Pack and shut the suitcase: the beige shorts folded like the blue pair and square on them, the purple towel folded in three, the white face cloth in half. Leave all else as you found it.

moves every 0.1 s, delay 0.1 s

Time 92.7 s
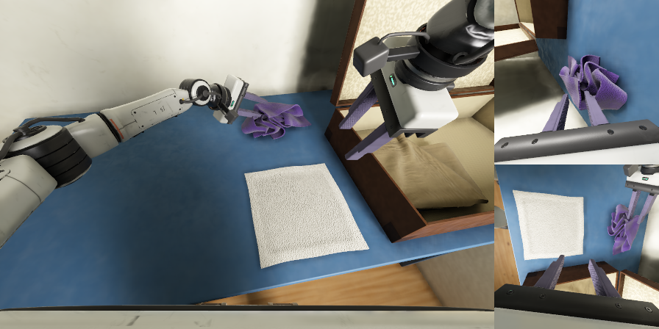C552 R551569320499596529500471596060e620521274 L513599393567553552458585467038e423556298 E500552

L510501508
L509500507
L507500506
L504501504
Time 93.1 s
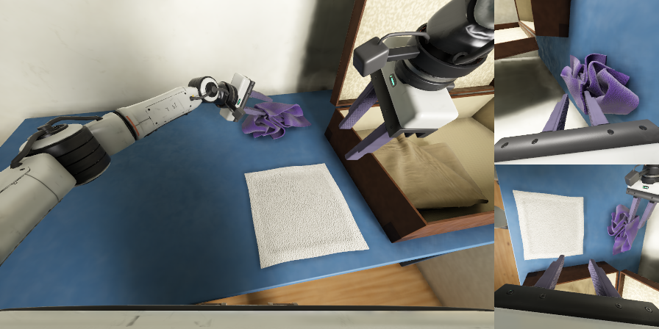C552 R551569320499596529500471596060e620521274 L517600396567553552458585467038e430556299 E500552

hold
L500500500
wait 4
L500500500500500500462
hold
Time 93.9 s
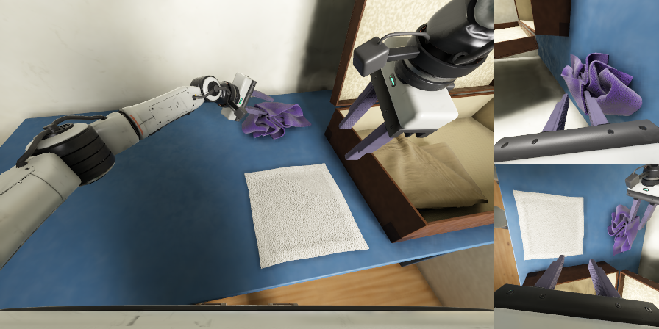C552 R551569320499596529500471596060e620521274 L518600396567553553458585467038e430556299 E500552

hold
hold
hold
hold
hold
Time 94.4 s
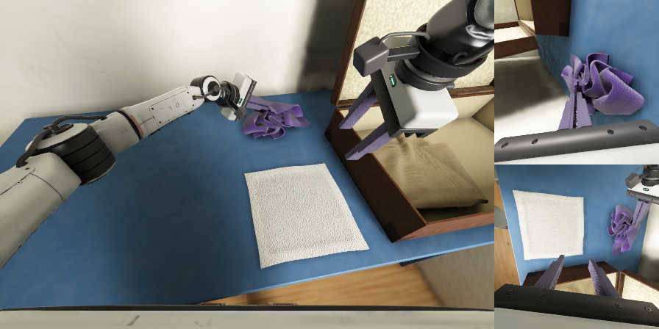C552 R551569320499596529500471596060e620521274 L518600396567553553458585467003e430556299 E500552

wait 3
L499492498
L497482495
L494472493
L493466491
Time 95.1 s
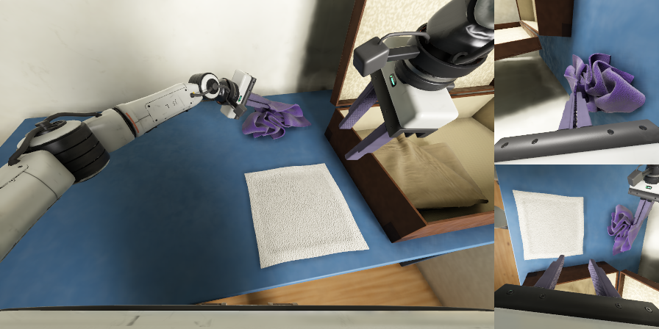C552 R551569320499596529500471596060e620521274 L517594395566553553458585467003e425552299 E500552

L491464490497500498500
L489464490494499496500
L487465491493499495500
L486466491493498496500
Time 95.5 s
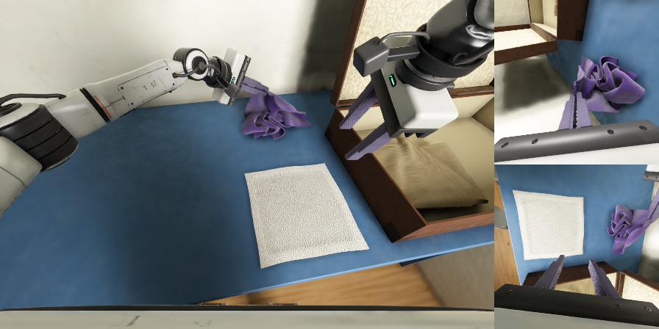C552 R551569320499596529500471596060e620521274 L512578391568553551462584462003e417545299 E500552

L485466491493498496500
L484467491493498495500e484483496
L483468490493498495500
L483468490493498496500
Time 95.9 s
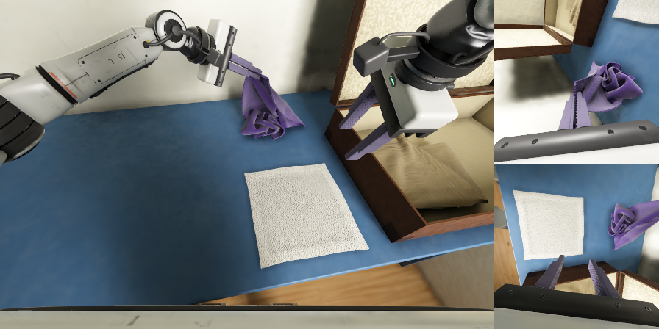C552 R551569320499596529500471596060e620521274 L505564387570554547469582452003e410538297 E500552

L483468490493498496500
L483468489493498496500
L482468488494498496500
L482468488494499496500
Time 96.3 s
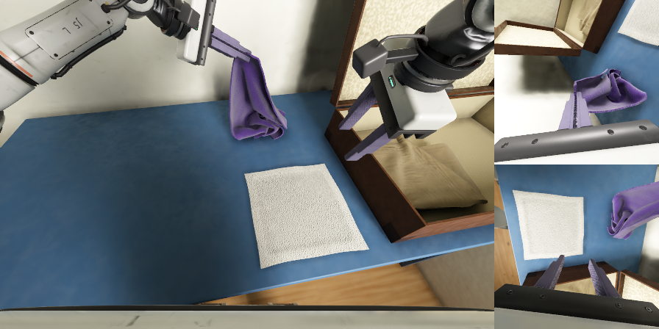C552 R551569320499596529500471596060e620521274 L497550382572554544476578443003e404532294 E500552

L482468488494499496500
L482469487494498496500
L482469487494498496500
L482470487494498496500
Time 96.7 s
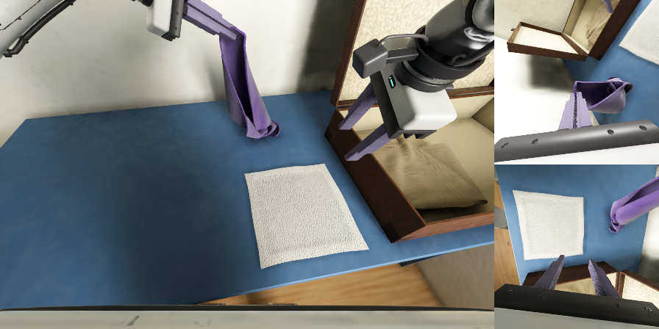C552 R551569320499596529500471596060e620521274 L489535376574553541482574436003e398527291 E500552

L482470486494499496500
L481470485494499496500
L481470485494498496500
L482470485494498496500
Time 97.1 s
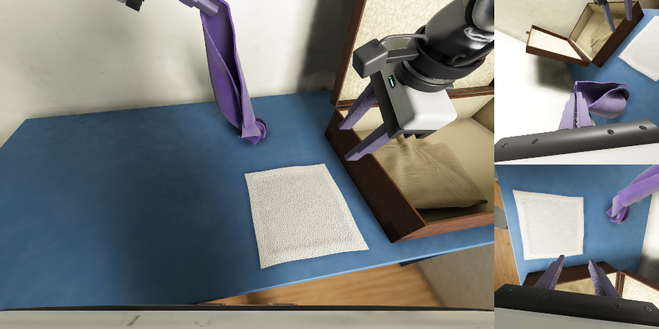C552 R551569320499596529500471596060e620521274 L481522369576552538488569429003e394523287 E500552

L482471485494498496500
L482471484494498497500
L482471483494499497500
L482470482494499496500
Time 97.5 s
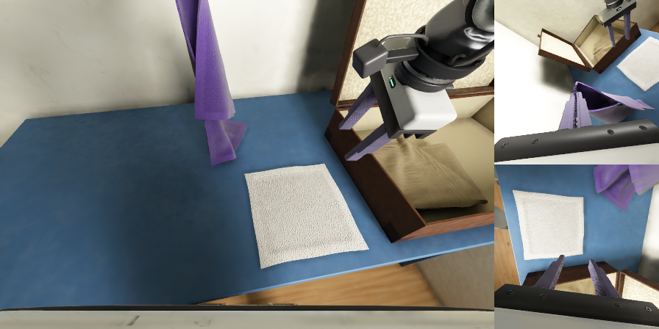C552 R551569320499596529500471596060e620521274 L473509362578552536494563423003e391517284 E500552

L482471482494498496500
L482472482495498497500e494486490
L483474483495499497500e495487490
L485477484495499497500
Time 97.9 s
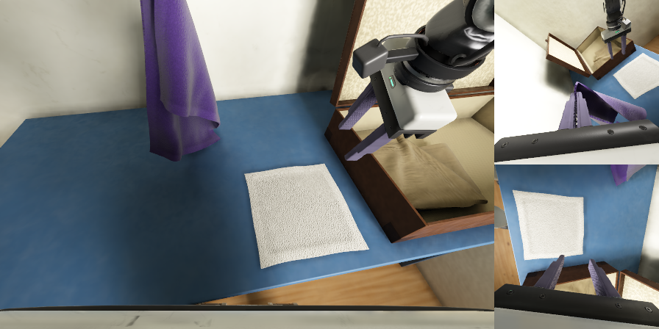C552 R551569320499596529500471596060e620521274 L464496354580550534499557418003e389512280 E500552

L489483488496499498500
L493489492498499498500
L497494496
hold
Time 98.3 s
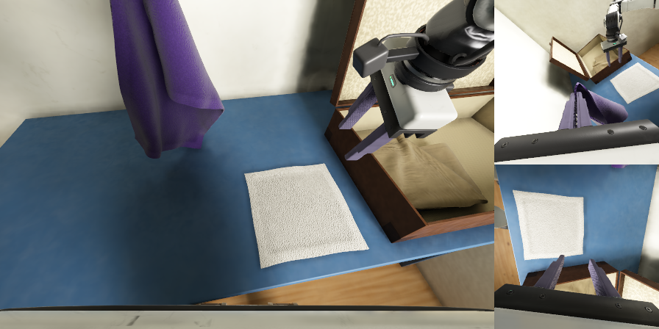C552 R551569320499596529500471596060e620521274 L460489349581549533502553415003e388510278 E500552

L500500501499500500500
hold
L500500500
hold
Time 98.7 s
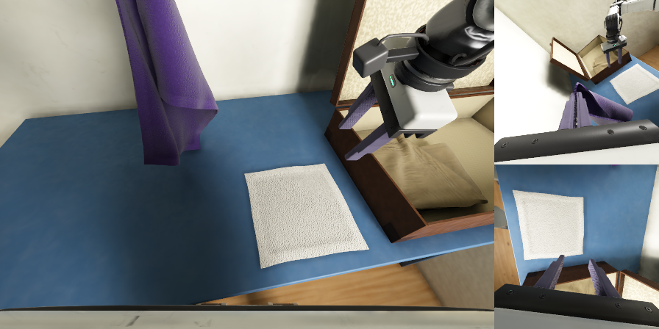C552 R551569320499596529500471596060e620521274 L460489349581549532502552415003e388510278 E500552

hold
hold
hold
hold
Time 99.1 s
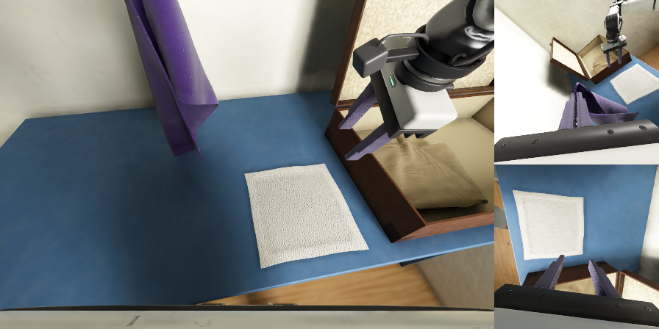C552 R551569320499596529500471596060e620521274 L460489349581549532502552415003e388510278 E500552

hold
hold
hold
hold
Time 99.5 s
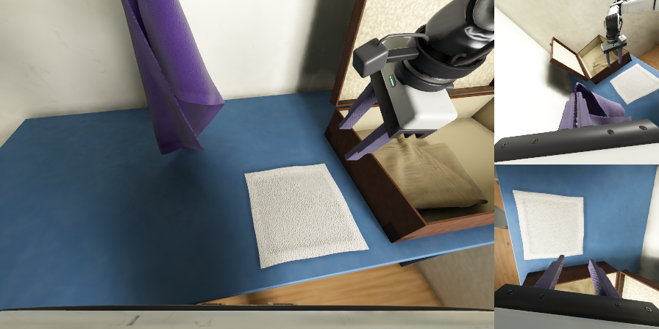C552 R551569320499596529500471596060e620521274 L460489349581549532502552415003e388510278 E500552

hold
hold
hold
hold
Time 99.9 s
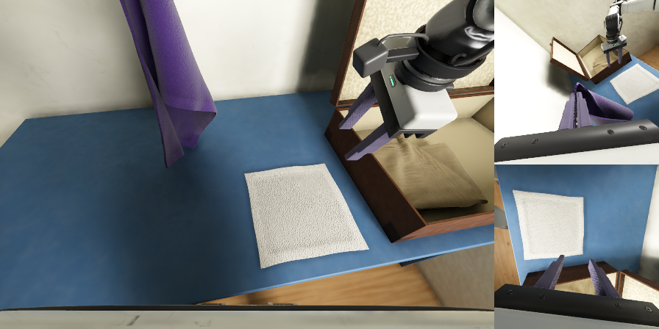C552 R551569320499596529500471596060e620521274 L460489349581549532502552415003e388510278 E500552

hold
hold
hold
hold
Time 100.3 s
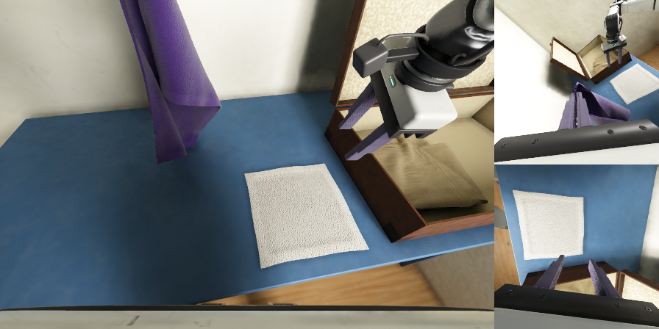C552 R551569320499596529500471596060e620521274 L460489349581549532502552415003e388510278 E500552

hold
hold
hold
hold
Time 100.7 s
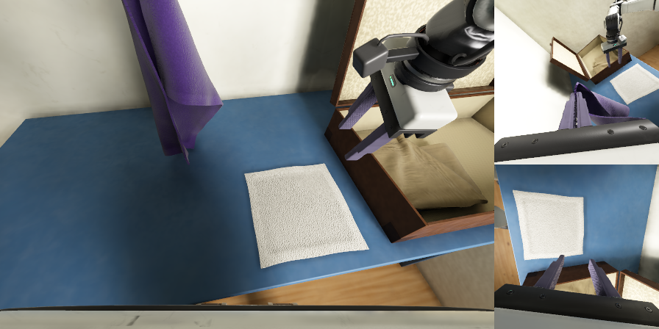C552 R551569320499596529500471596060e620521274 L460489349581549532502552415003e388510278 E500552

hold
hold
hold
hold
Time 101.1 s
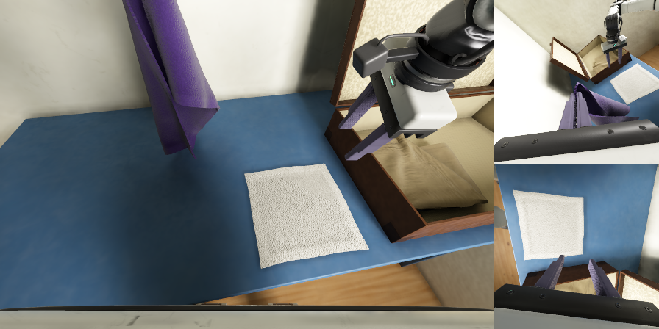C552 R551569320499596529500471596060e620521274 L460489349581549532502552415003e388510278 E500552

hold
hold
hold
hold
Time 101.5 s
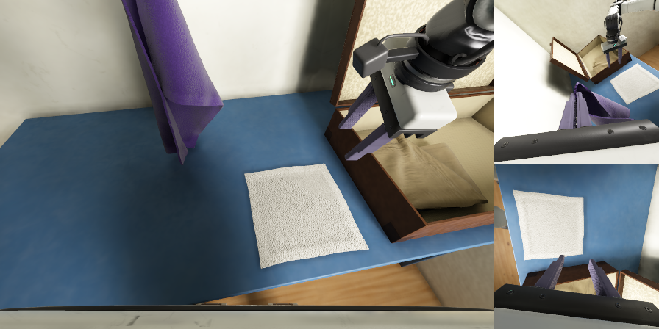C552 R551569320499596529500471596060e620521274 L460489349581549532502552415003e388510278 E500552

hold
hold
hold
hold
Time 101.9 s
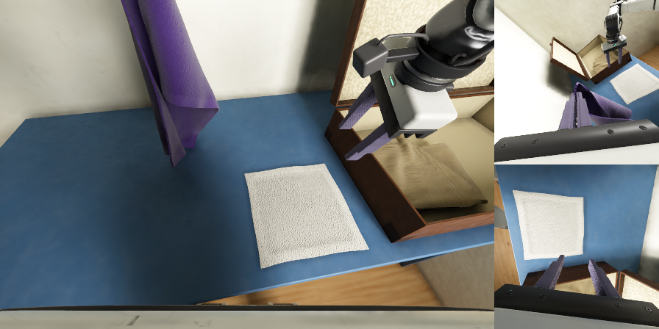C552 R551569320499596529500471596060e620521274 L460489349581549532502552415003e388510278 E500552

hold
hold
hold
hold
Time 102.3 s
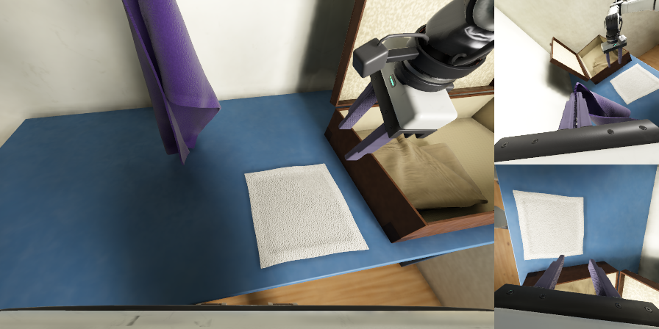C552 R551569320499596529500471596060e620521274 L460489349581549532502552415003e388510278 E500552

hold
hold
hold
hold
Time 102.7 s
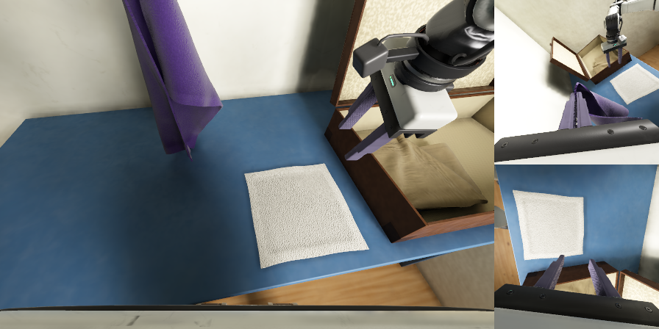C552 R551569320499596529500471596060e620521274 L460489349581549532502552415003e388510278 E500552

hold
hold
hold
hold
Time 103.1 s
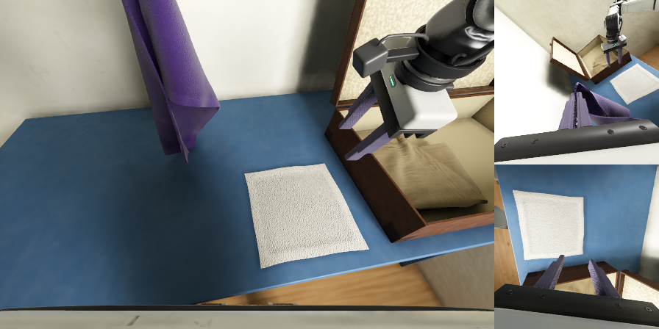C552 R551569320499596529500471596060e620521274 L460489349581549532502552415003e388510278 E500552

hold
hold
hold
hold
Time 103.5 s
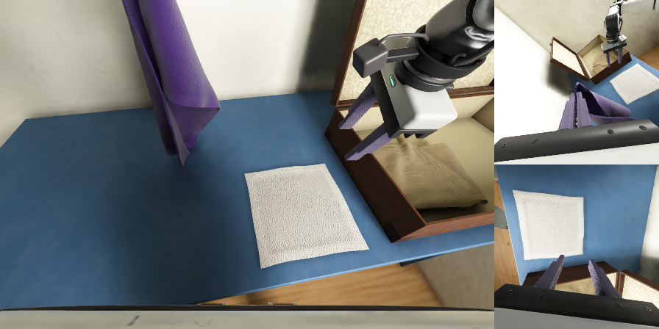C552 R551569320499596529500471596060e620521274 L460489349581549532502552415003e388510278 E500552

hold
hold
hold
hold
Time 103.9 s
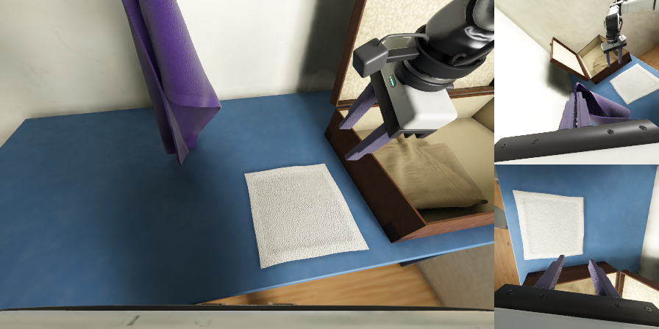C552 R551569320499596529500471596060e620521274 L460489349581549532502552415003e388510278 E500552

hold
hold
hold
hold
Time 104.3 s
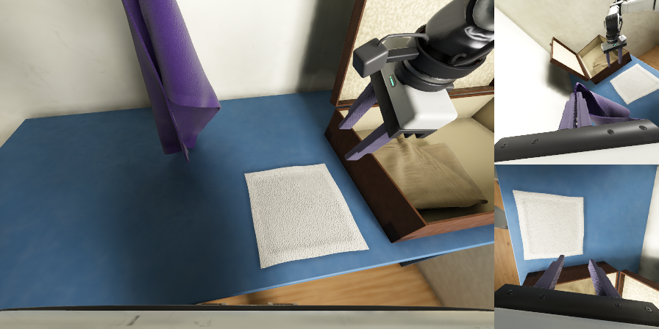C552 R551569320499596529500471596060e620521274 L460489349581549532502552415003e388510278 E500552

hold
hold
hold
hold
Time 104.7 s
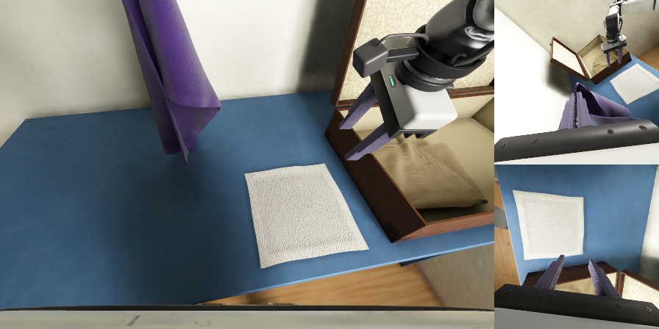C552 R551569320499596529500471596060e620521274 L460489349581549532502552415003e388510278 E500552

hold
hold
hold
hold
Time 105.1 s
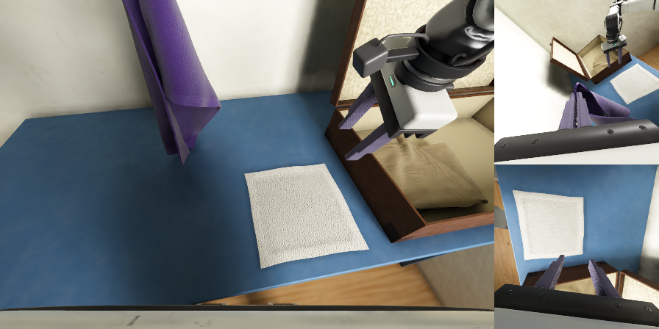C552 R551569320499596529500471596060e620521274 L460489349581549532502552415003e388510278 E500552

hold
hold
R496500501500501503500 L501499501500497500500
R492500503501501506500 L502498502500495500500
R489501505501502509500 L503498502500493500500
